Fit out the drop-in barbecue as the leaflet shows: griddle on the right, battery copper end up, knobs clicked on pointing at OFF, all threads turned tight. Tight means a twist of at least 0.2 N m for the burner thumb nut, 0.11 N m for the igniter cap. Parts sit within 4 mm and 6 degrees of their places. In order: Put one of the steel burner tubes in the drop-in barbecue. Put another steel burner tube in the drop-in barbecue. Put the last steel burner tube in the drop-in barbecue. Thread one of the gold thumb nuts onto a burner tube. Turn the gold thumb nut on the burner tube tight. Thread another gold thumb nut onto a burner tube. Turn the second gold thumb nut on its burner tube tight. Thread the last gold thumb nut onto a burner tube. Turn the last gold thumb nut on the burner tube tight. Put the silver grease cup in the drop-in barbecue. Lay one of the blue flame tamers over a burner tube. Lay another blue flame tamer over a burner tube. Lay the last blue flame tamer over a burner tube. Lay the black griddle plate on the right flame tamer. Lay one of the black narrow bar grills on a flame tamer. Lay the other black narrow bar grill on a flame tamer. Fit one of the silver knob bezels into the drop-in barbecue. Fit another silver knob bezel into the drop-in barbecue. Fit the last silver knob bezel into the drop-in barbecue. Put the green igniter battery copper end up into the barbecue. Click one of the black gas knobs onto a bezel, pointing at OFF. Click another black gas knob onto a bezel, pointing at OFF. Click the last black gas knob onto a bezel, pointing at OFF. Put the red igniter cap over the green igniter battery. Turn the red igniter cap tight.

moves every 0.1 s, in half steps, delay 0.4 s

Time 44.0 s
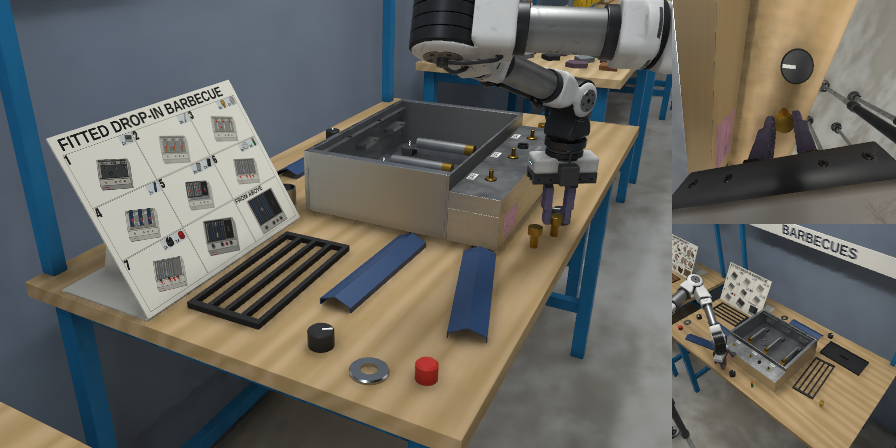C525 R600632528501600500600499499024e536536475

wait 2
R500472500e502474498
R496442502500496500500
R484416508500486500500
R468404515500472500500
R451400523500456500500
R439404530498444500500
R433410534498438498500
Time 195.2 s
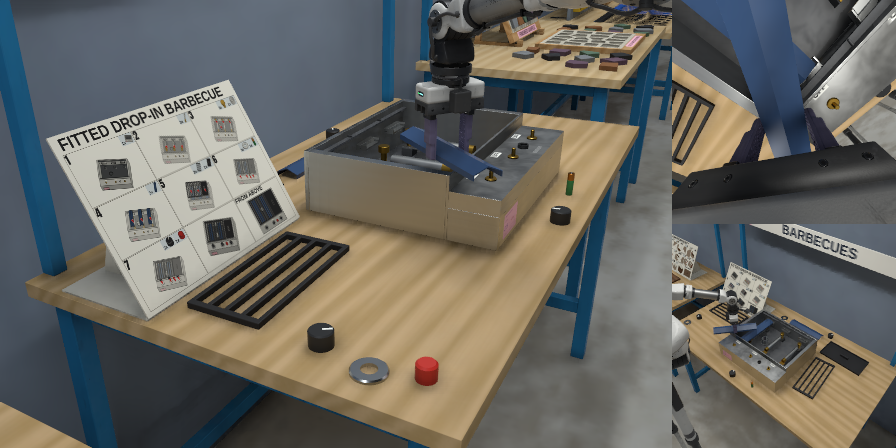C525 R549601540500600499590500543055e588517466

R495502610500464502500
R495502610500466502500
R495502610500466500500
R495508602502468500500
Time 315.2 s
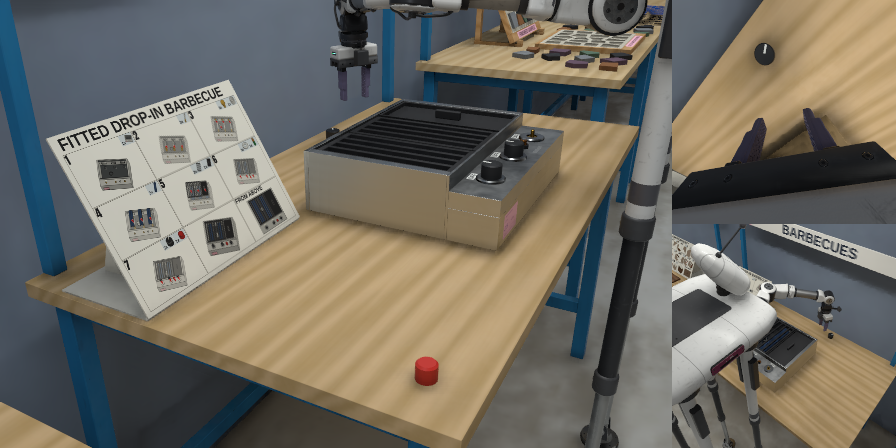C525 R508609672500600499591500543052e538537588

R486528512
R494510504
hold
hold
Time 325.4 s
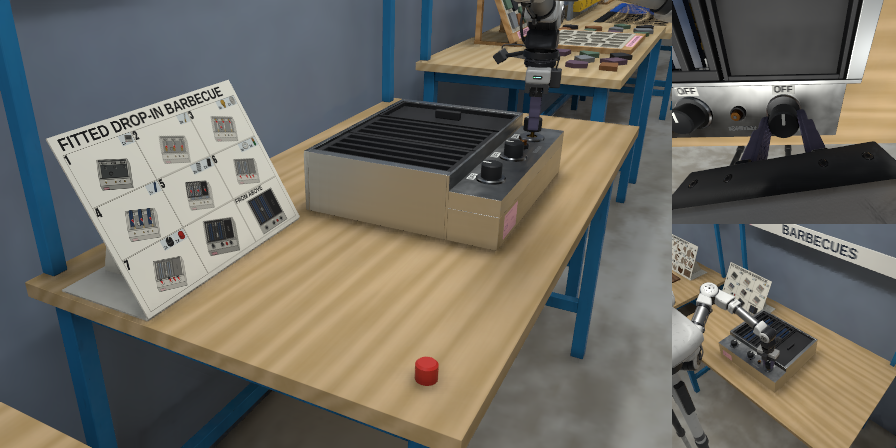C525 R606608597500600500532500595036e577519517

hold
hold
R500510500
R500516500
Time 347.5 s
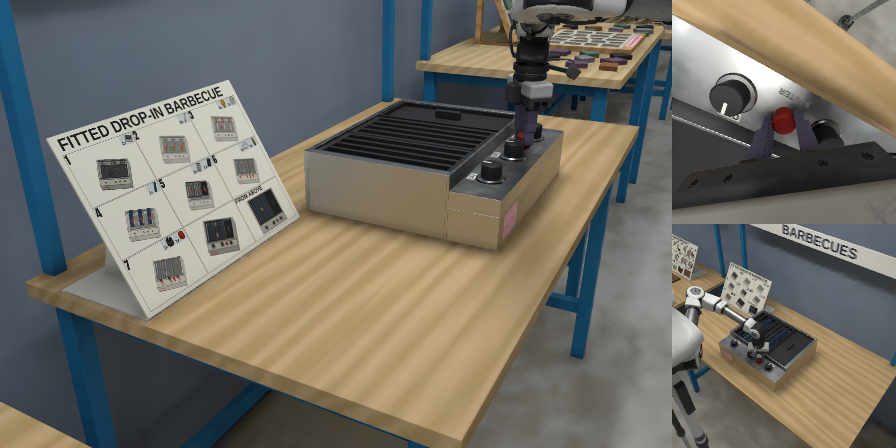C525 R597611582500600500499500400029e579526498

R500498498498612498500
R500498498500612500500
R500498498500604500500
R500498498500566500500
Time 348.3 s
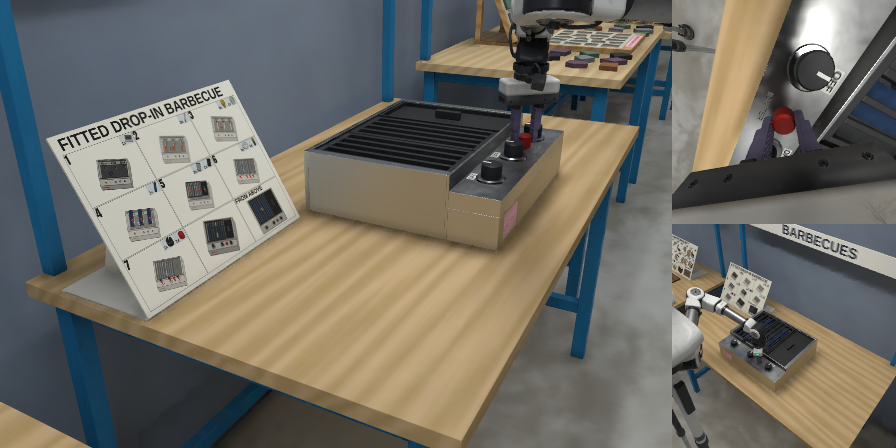C525 R597611582500600499400500501029e579527498

R500498498500498500508
hold
hold
R500500502500492500500
R500500502500456500500
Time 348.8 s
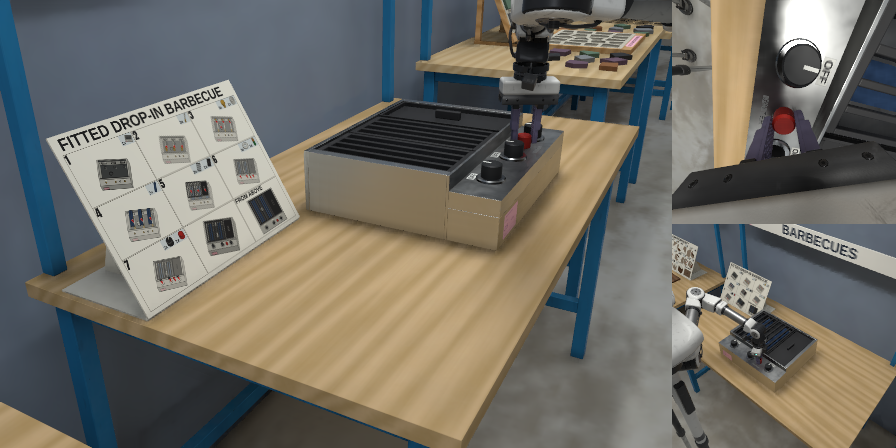C525 R597611582500600499400500506029e579527498

R500500500500414500500
R500500500500392500500
R500500500500388500500
R500500500498388500500
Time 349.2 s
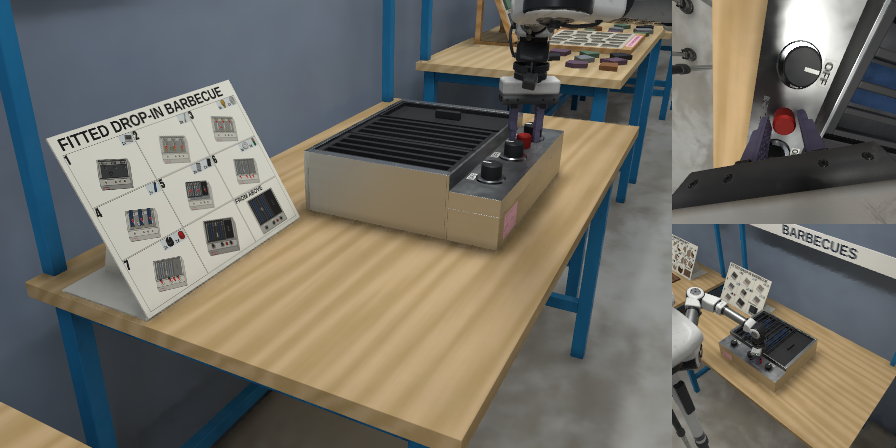C525 R597611582500600499400500503037e579527498

R500500500498390500500
R500500500500390502500
R500500500500388502500
R500500500500388500500
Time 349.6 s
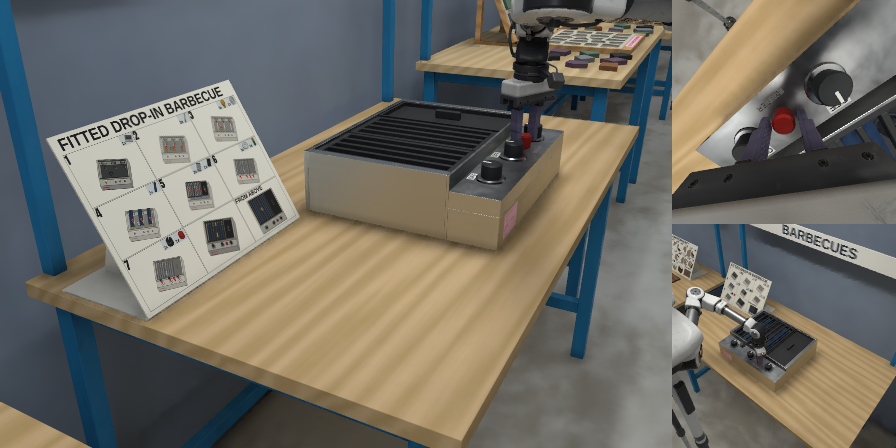C525 R597611582500600499428500431037e579527498

R500500500500388500500
R500500500500388502500
R500500500500390502500
R500500500500390500500
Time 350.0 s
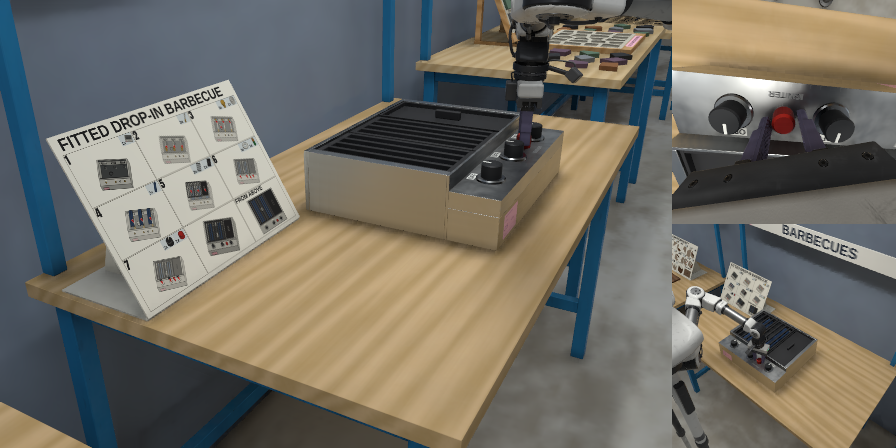C525 R597611582500600499500499400037e579526498

R500500500500388500500
R500500500500388500500
R500500500500388502500
R500500500500388502500
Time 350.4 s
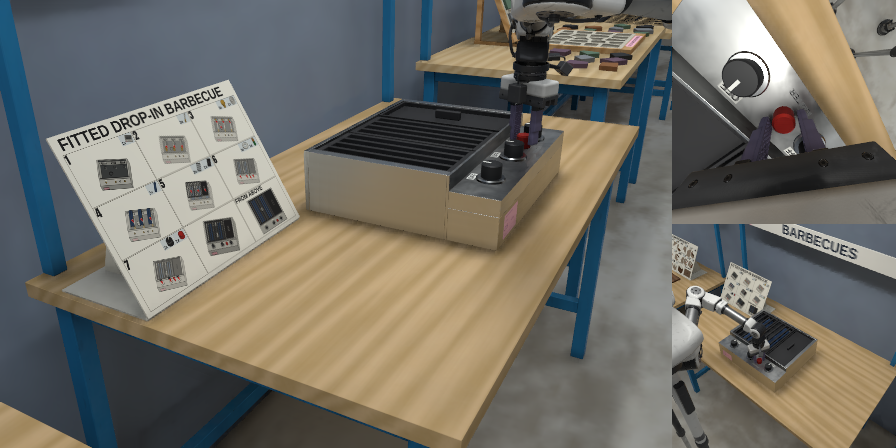C525 R597611582500600499572499431037e579525498

R500500500500390500500
R500500500500390500500e500506498
R500500500500388502500
R500500500500388502500
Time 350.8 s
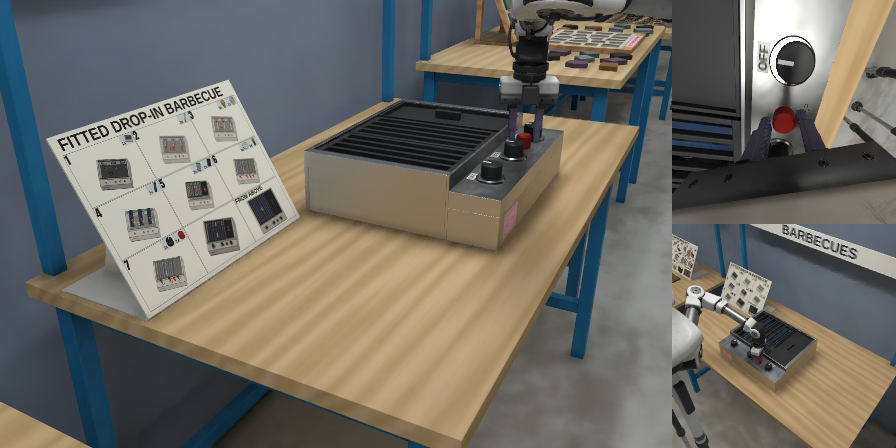C525 R597611582500600499600500506037e579524499

R500500500500388500500
R500500500500388500500
R500500500498396500500
R500500500498434500500
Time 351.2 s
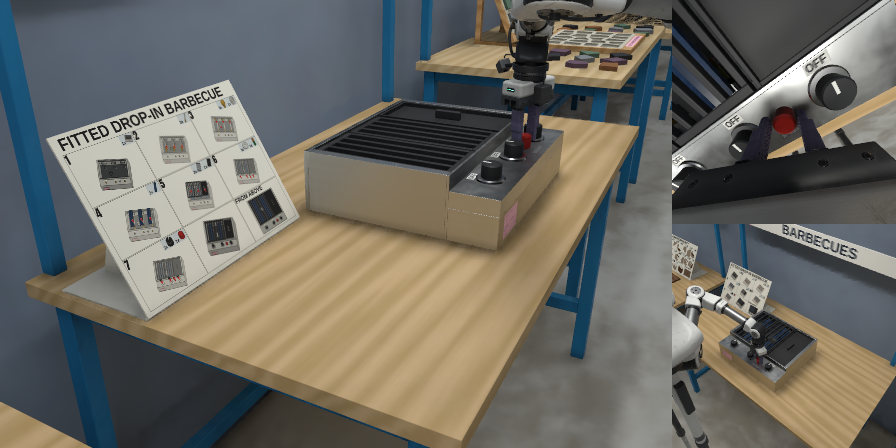C525 R597611582500600499565501576037e579524498

R500500500
hold
R500500500500500500463
hold
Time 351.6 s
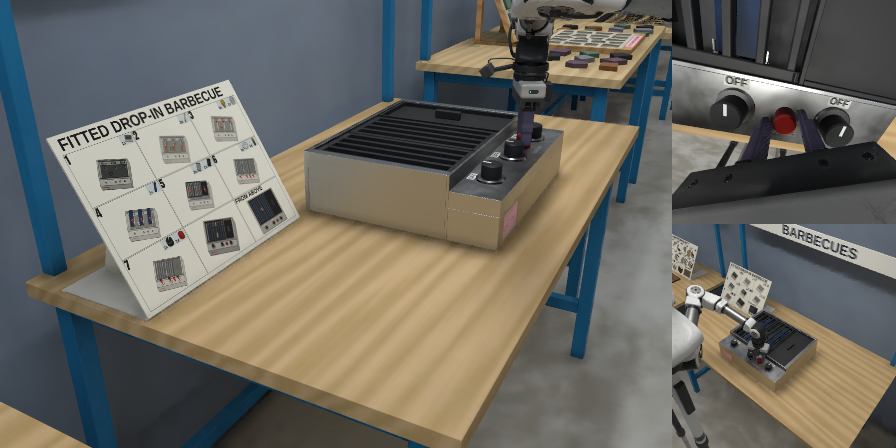C525 R597611582501600499495501600037e579524499

hold
hold
R500500500500508500500
R500500500500546500500
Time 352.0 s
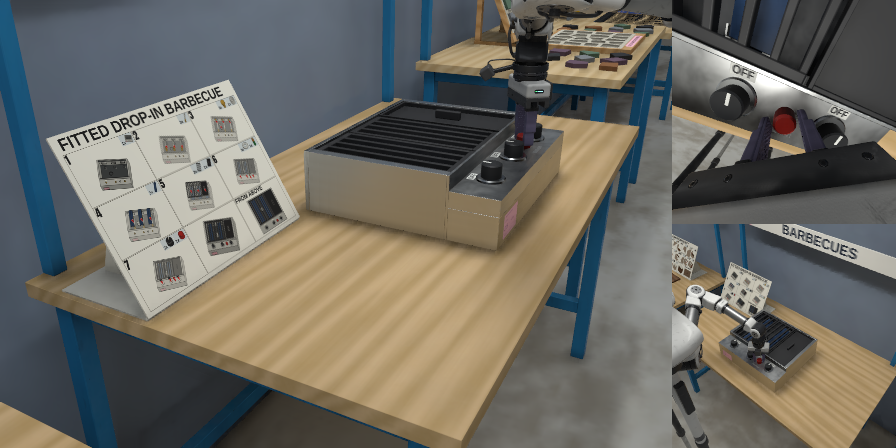C525 R597611582501600499490502600031e579523499

R500500500500586500500
R500500498502606500500
R500500498502610498500
R500500498500612498500
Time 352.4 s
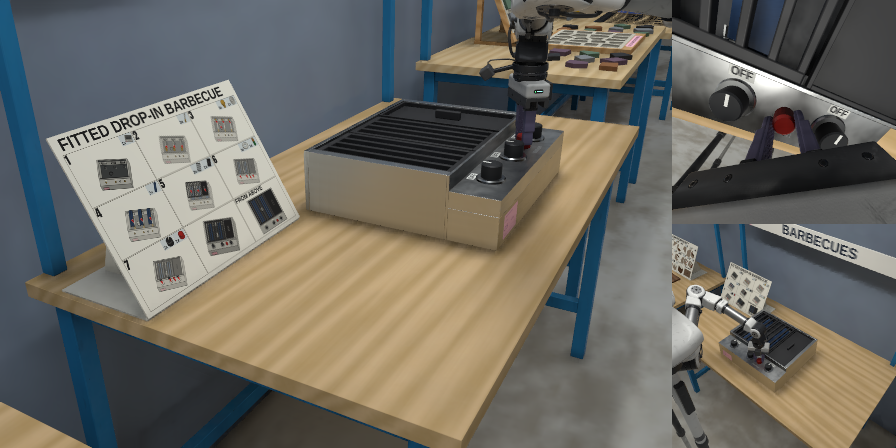C525 R597611582500600498503502600029e579524499

R500500498500612498500
R500500498500612498500
R500500498500612498500
R500500498500610498500
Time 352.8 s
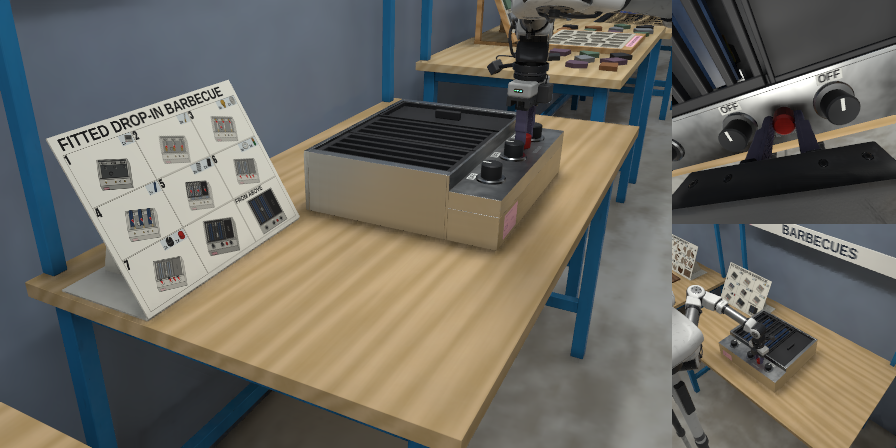C525 R597611583500600499573501568029e579524499

R500500498500610496500e500512494
R500500498498612496500
R500498498498612496500
R500498498498612498500
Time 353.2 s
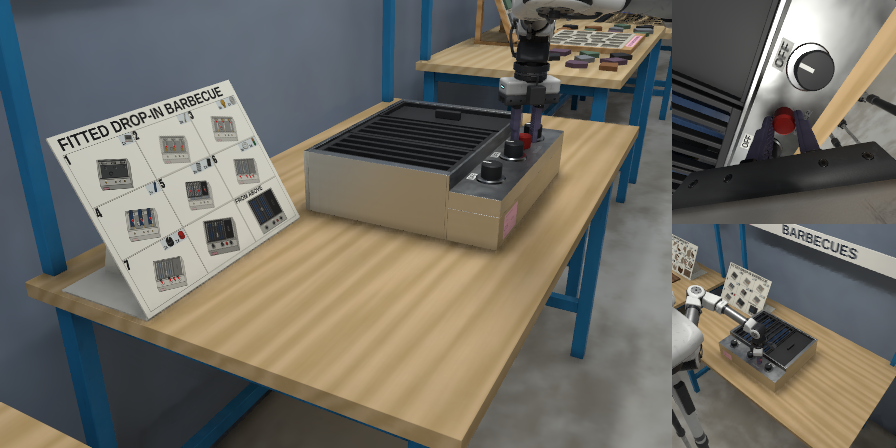C525 R597611583499600499600501494029e579524499

R500498498498612498500
R500498498498610498500
R500498498498610498500
R500498498498612498500
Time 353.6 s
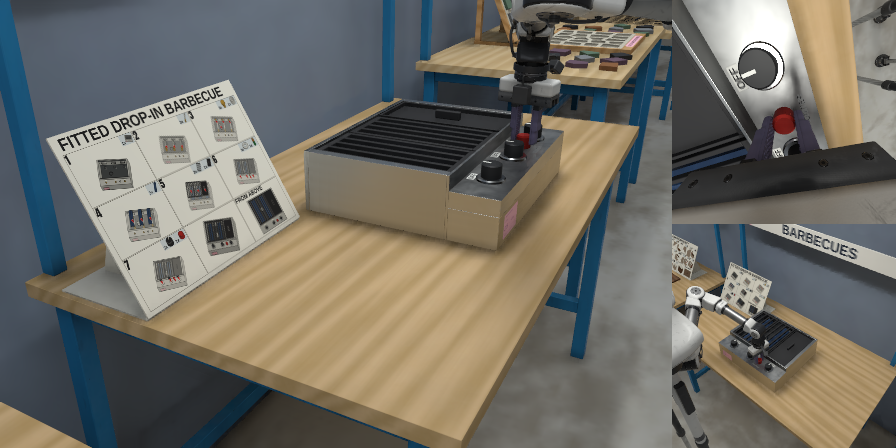C525 R597611583500600499564500423029e579526498

R500498498498612498500
R498498498498612498500
R498498498498612498500
R500498500498612500500
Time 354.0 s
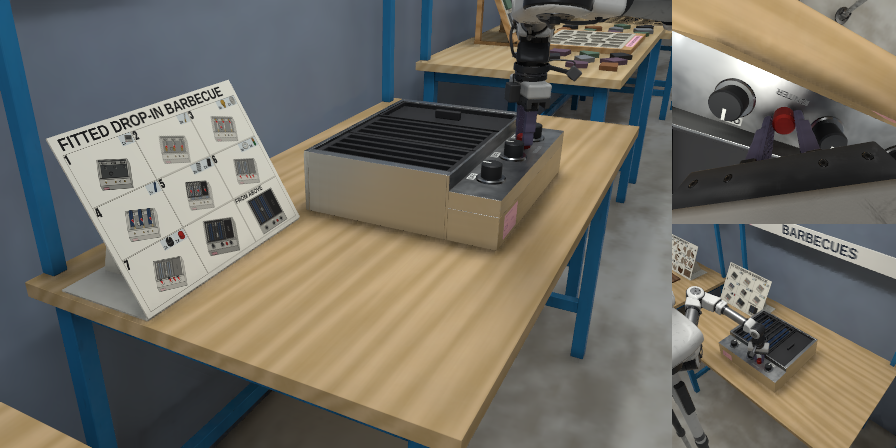C525 R597611582500600500489500401029e579526498

R500498500500610500500e498510498
R500498500500612500500
R500498500500604500500
R500498500500566500500
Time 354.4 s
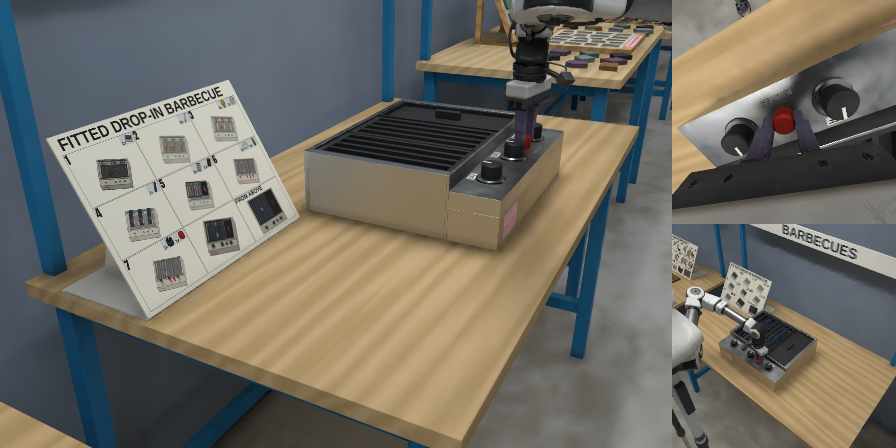C525 R597611582500600499420500440029e579526498

R500498500500526500500
hold
hold
hold
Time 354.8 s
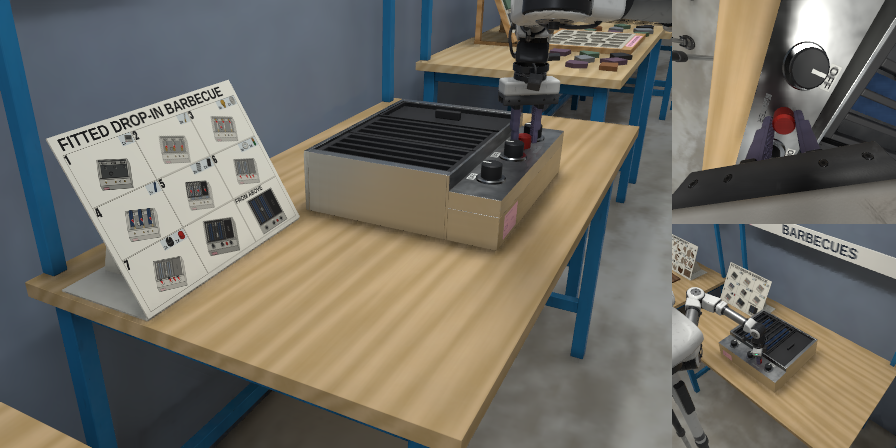C525 R597611582500600499400500503029e579527498

hold
R500496500
hold
hold
R500496500500500500510
R500496500500500500508
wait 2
R500500500500476500500
R500500500500432500500
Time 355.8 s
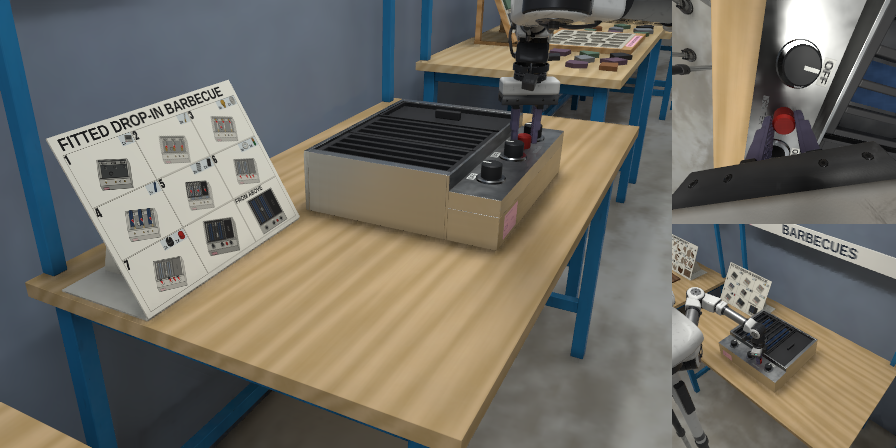C525 R597611582500600499400500505034e579527498

R500500500500400500500
R502500500500390500500
R500500500498390500500
R500500500498390500500
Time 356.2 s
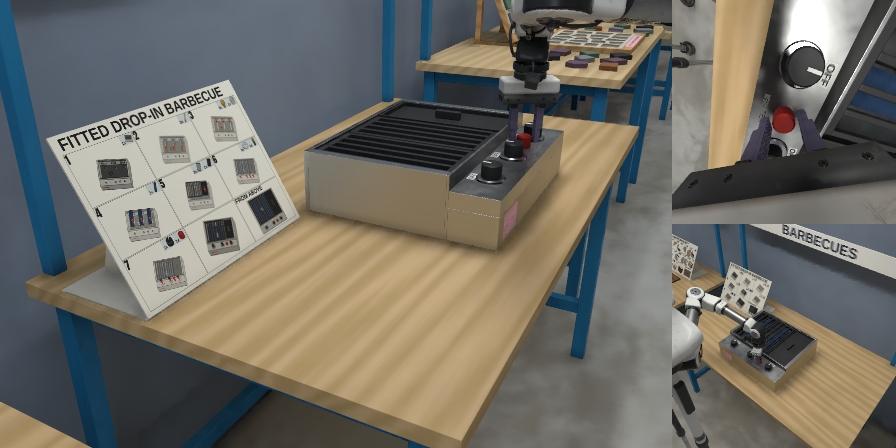C525 R597611582500600499400500493037e579527498

R500500500500388502500
R502500500500388502500
R500500498500388500500
R500500500500388500500
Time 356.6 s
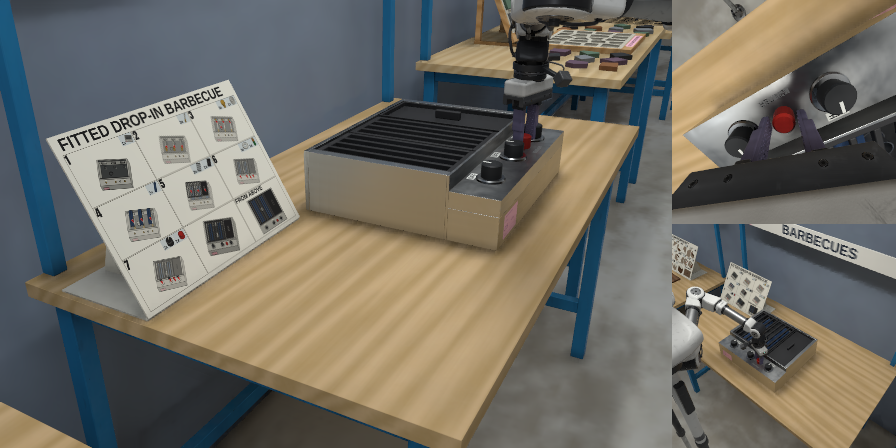C525 R597610582500600498443499418037e579526498

R500500500500388500500
R500500500500390502500
R500500500500390502500
R500500500500388500500
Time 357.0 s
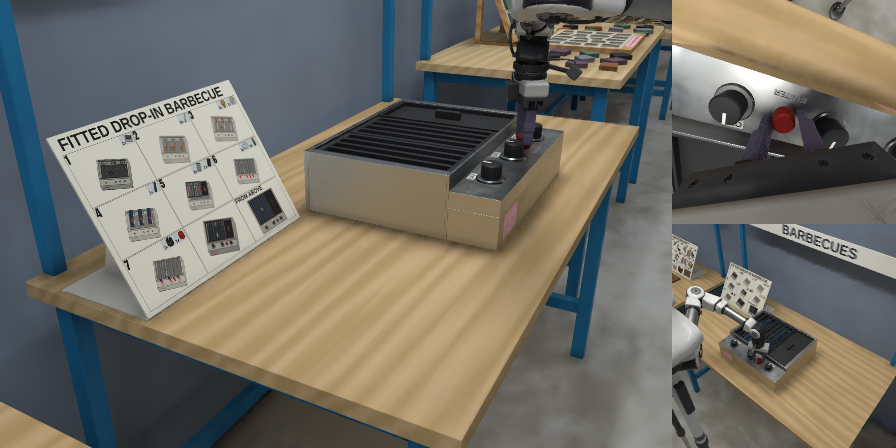C525 R597610582500600499521499402037e579526498

R500500500500388500500
R500500500500388502500
R500500500500388502500
R500500500500390500500
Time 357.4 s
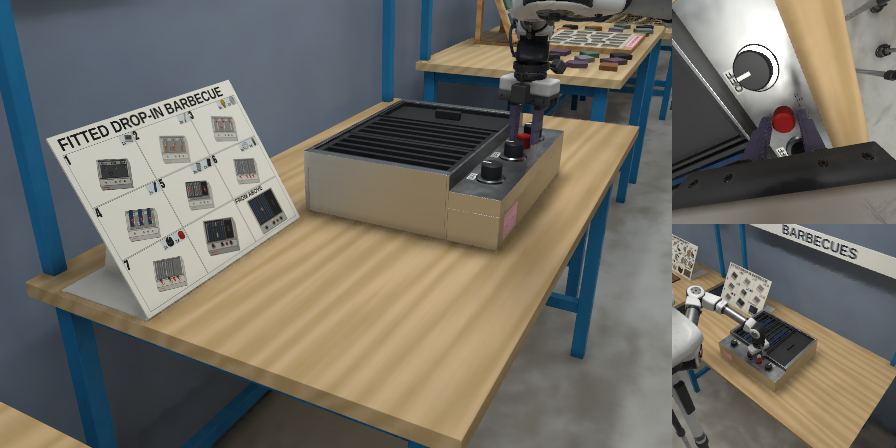C525 R597610582500600499585499447037e579525498

R500500500500390500500
R500500500500388500500
R500500500500388502500
R500500500498388502500
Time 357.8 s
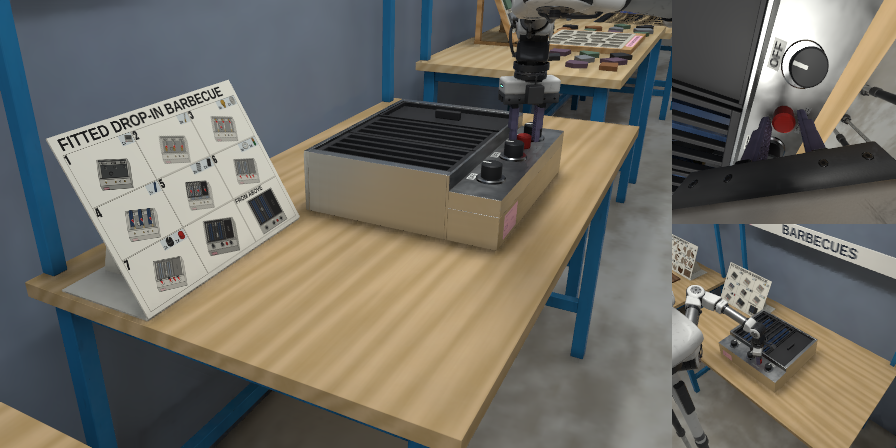C525 R597610582500600499597500525037e579524499

R500500500500390500500
R500500500500390500500
R500500500500412502500e500502500
R500500500500454502500
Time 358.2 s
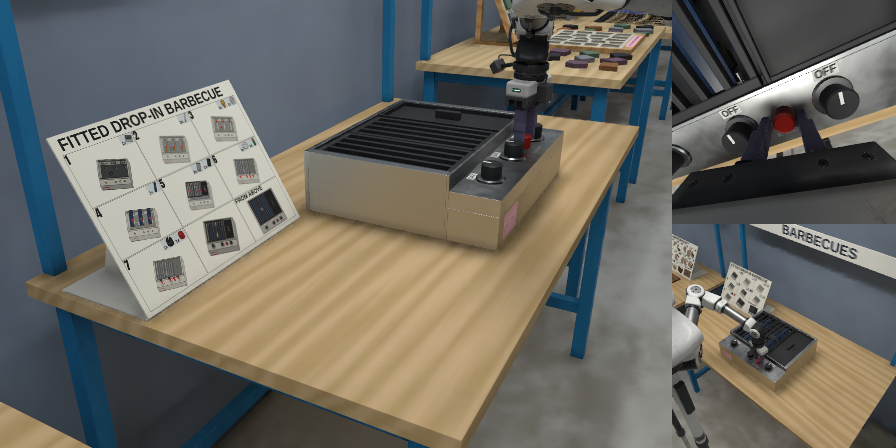C525 R597611582500600499548501588037e579523499

R500500500500488500500
hold
R500500500500502500493
hold
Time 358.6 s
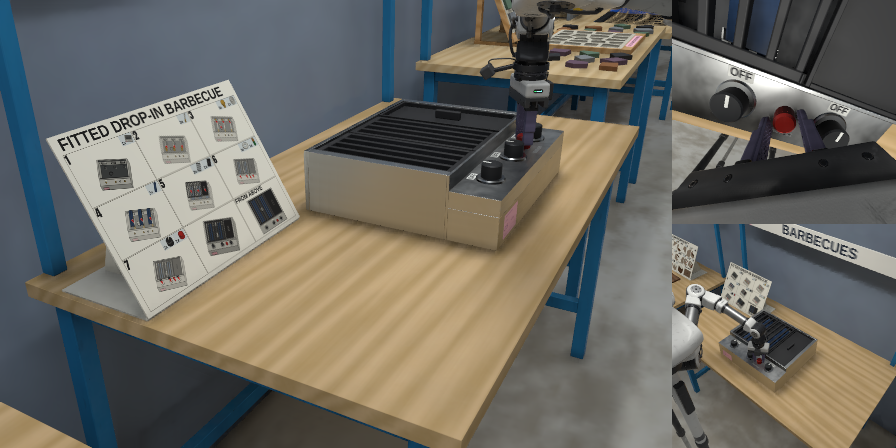C525 R597611582500600499491501600037e579523499

R500500500500500500500
R500500500498500500493
hold
R500500500500500500493
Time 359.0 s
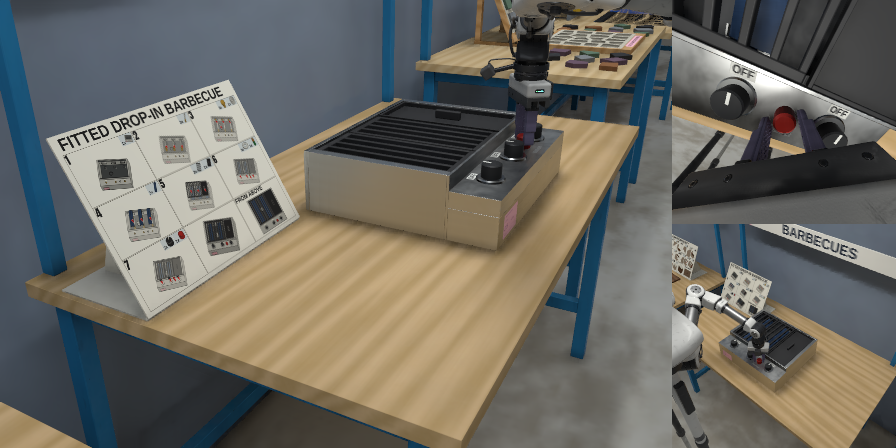C525 R597611582500600499491501600030e580523499

R500500498500524500500
R500500498500566498500
R500500498500598498500
R500500500500610498500
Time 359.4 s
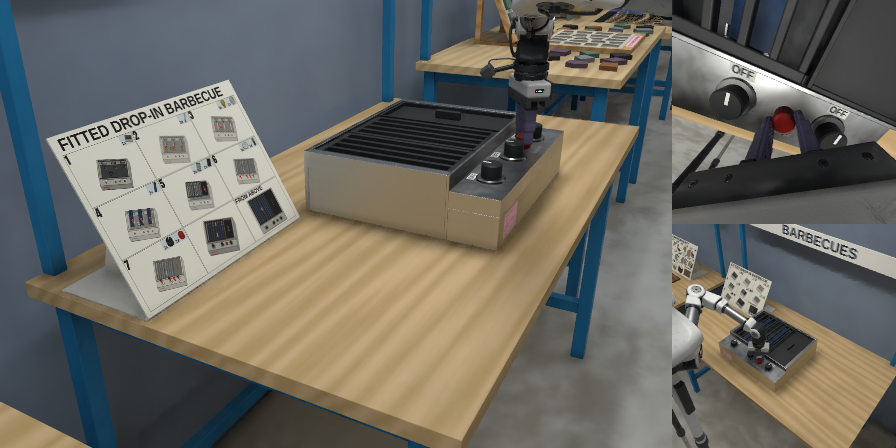C525 R597611582500600499491501600029e579523499

R500500500500612500500
R500500500500612498500
R500500500500612498500
R500498498500612498500
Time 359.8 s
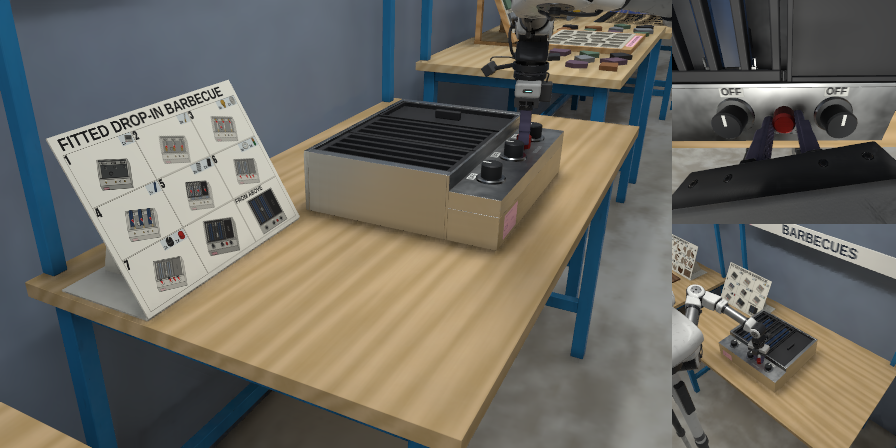C525 R597611582500600499549501587029e579523499

R500498500502612498500
R500498500502612498500
R500498500500612498500e498512492
R500498500500612498500
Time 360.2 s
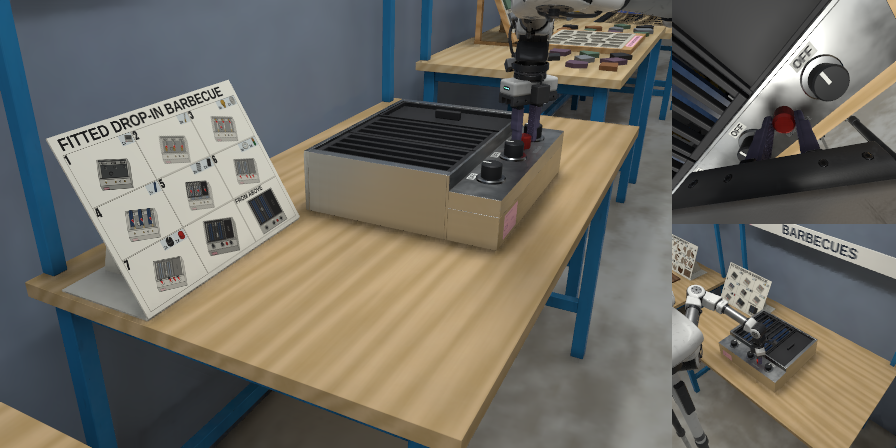C525 R597611582500600498597500524029e579524499

R500498498500610498500
R500498498500610498500
R500498498498612498500
R500498500498612498500
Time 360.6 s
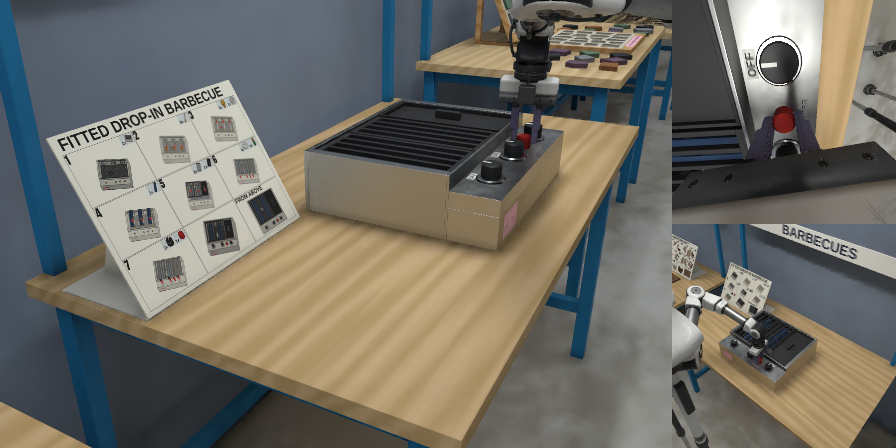C525 R597611582500600499589500455029e579525499

R500498500498612498500
R500498498500612498500
R500498498500612498500
R500498498500612500500
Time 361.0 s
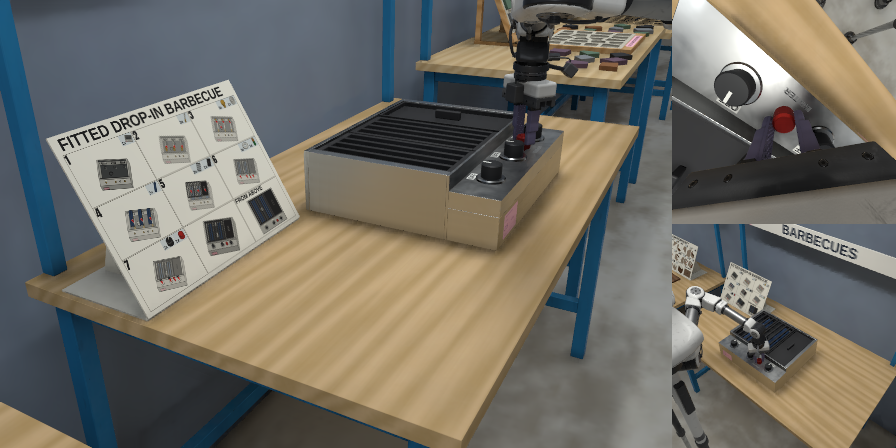C525 R597611582500600499519499402029e579526498

R502498498500612500500e500506500
R502498498500614500500
R502498498500614500500
R500498498498614500500
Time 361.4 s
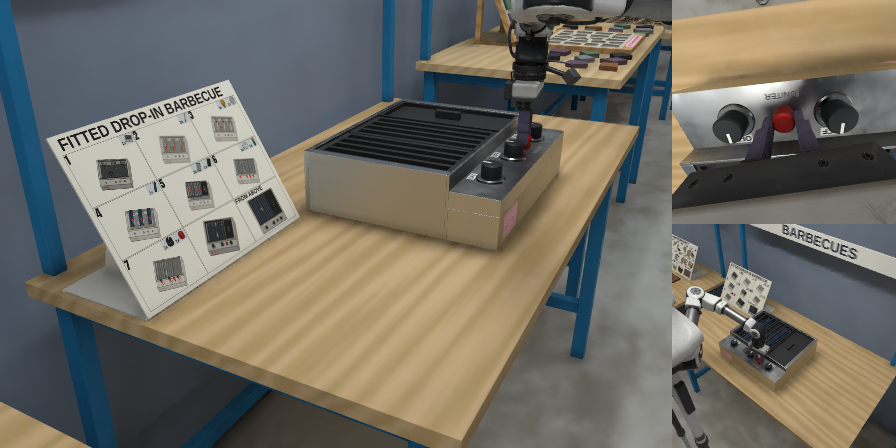C525 R597611583501600499443500418029e579526498

R500500500500592500500
R500500500500548500500
hold
hold
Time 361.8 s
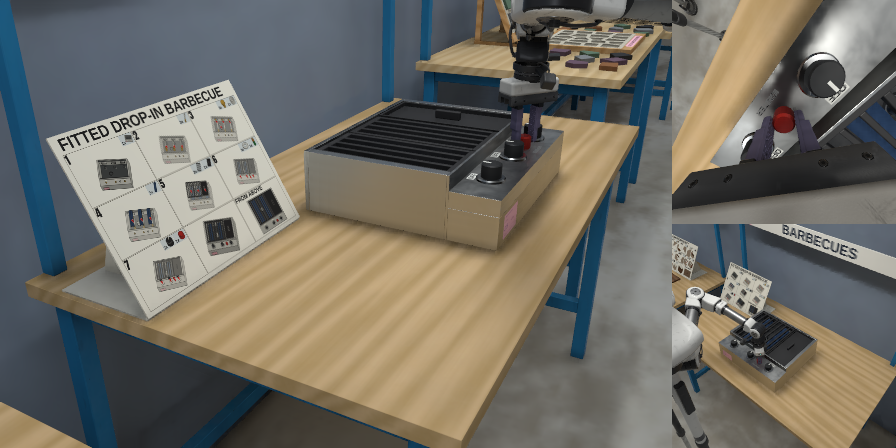C525 R597611582500600499401500484030e579527498

hold
hold
hold
R500502502
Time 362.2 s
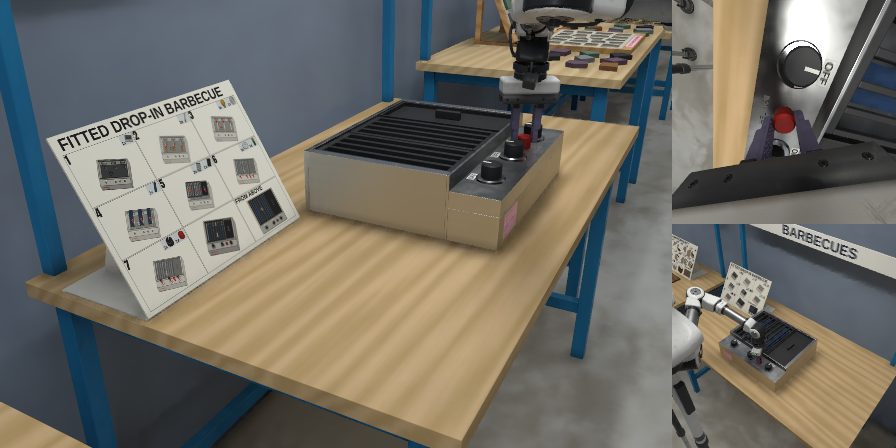C525 R597611582500600499400500504029e579527498

hold
hold
R500502502500502500510
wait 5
R500486500
R500462500
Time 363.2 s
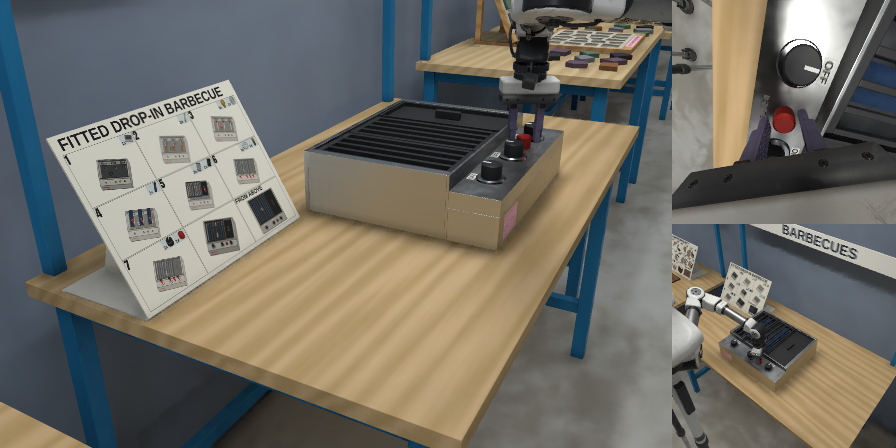C525 R597611583500600499400500505039e579527498

R504432500500500500504
R508406504
R522400513500500500521
R545408525e499482522
R557426530500500498513e489506534
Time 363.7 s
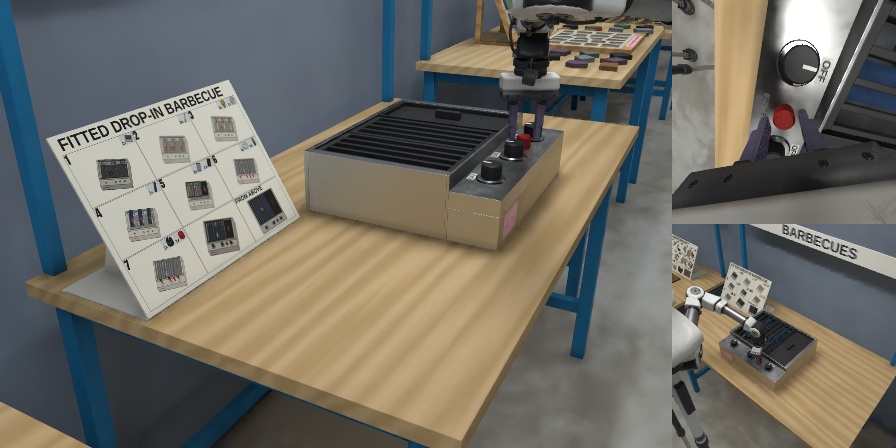C525 R597606583500600499400500505039e580523497

R553444529e491498540
R537464521e497488532
hold
hold
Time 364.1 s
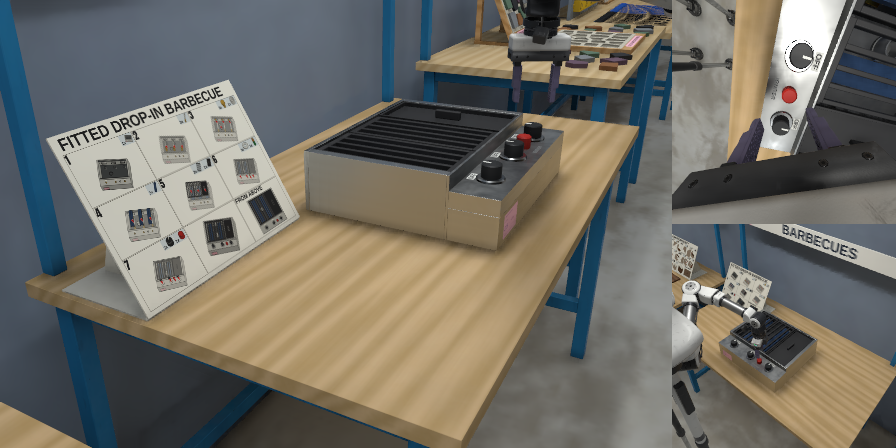C525 R604586586500600499400500505067e580518500

R500500500
hold
hold
hold
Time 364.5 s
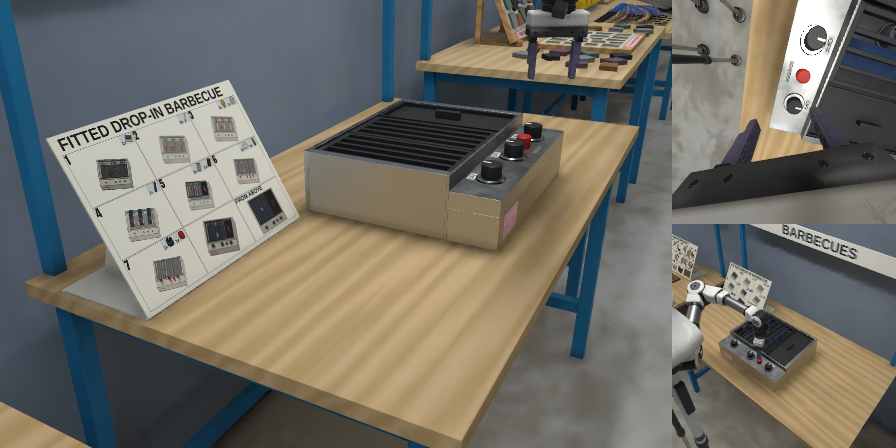C525 R610580589500600499400500505070e580516504

hold
hold
hold
hold
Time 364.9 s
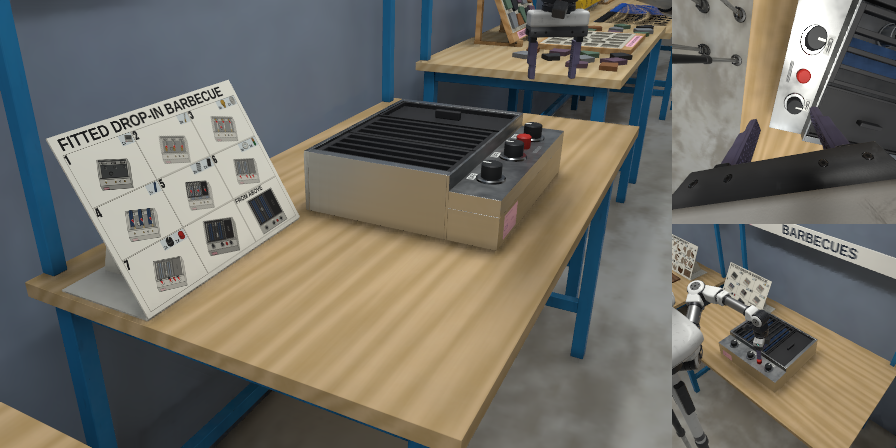C525 R610580589501600499400501505070e580516504

hold
hold
hold
hold
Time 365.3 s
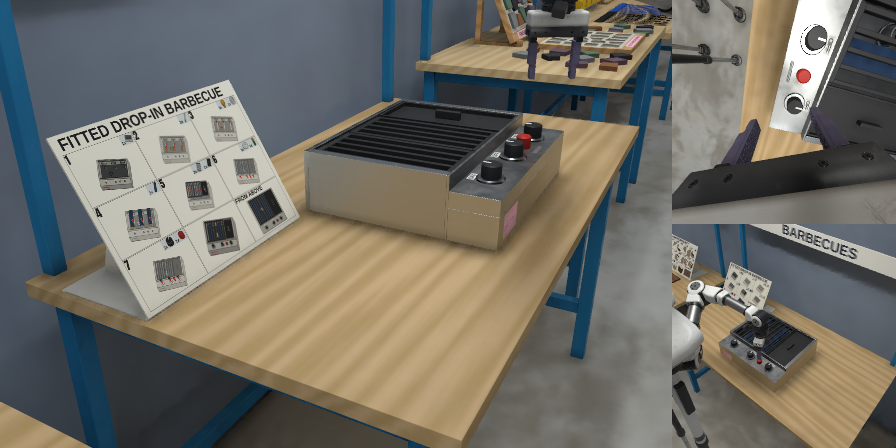C525 R610580589501600499400501505070e580516504

done
